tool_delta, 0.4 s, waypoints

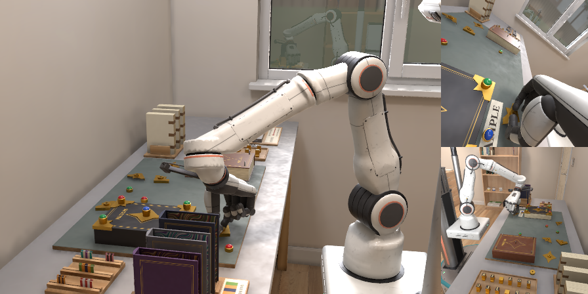R 12 603 1201, 2 100 3, 46 -4 89, 3, tips 24 46 155, 26 79 157, 9 62 104, -14 57 93, -30 56 84. Base. Camera 1423, 0 30 95, 100 -1 0

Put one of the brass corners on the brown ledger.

R500500498500500500497t501506498i501496498m500500496r500501496l500501496 B500500500
